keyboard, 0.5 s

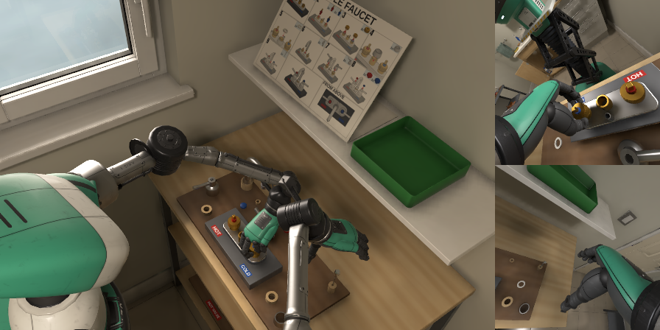R 200 909 598, 0 100 0, 95 0 31, 96, tips 15 -12 123, 21 106 124, 4 106 125, -13 107 122, -28 104 102. L 39 1146 770, 1 100 -2, 73 1 68, 30, tips 17 -22 124, 24 -68 125, 6 -68 125, -10 -43 55, -22 -42 51. Base. Camera 1237, 1 73 69, 100 -2 0

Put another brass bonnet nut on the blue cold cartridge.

L> d1 w1 i1 q28 j1 z7 thumb 2 15 2 index 2 -8 1 middle 0 -9 1
